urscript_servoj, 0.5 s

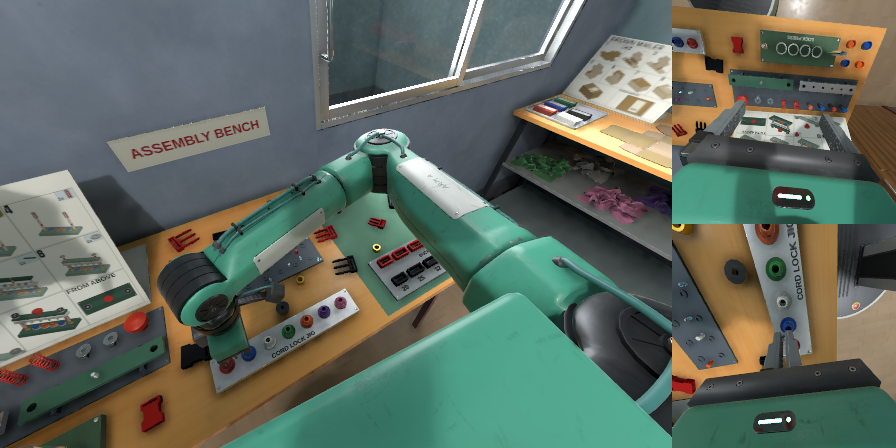R joints 84 8 -96 120 81 -87 19, 349 63 62, 0 0 -100, -100 -6 0, 5. L joints 101 82 -74 127 -71 111 -132, 386 402 286, -1 0 -100, 0 100 0, 110. Torso joints 560. Base. Camera 126 -31 570, 61 -29 -74, -42 -91 0
servoj([1.4578, 0.1453, -1.6757, 2.0908, 1.4116, -1.5232, 0.3268]) # right
rq_move(244) # right
servoj([1.7638, 1.4358, -1.2838, 2.2140, -1.2430, 1.9337, -2.2991]) # left
rq_move(0) # left
set_torso([0.560])
set_base([0.000, 0.000, 0.0000])

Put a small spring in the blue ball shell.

servoj([1.4449, 0.1410, -1.6888, 2.1016, 1.3971, -1.5193, 0.3436]) # right
rq_move(241) # right
set_base([0.000, 0.000, -0.0002])
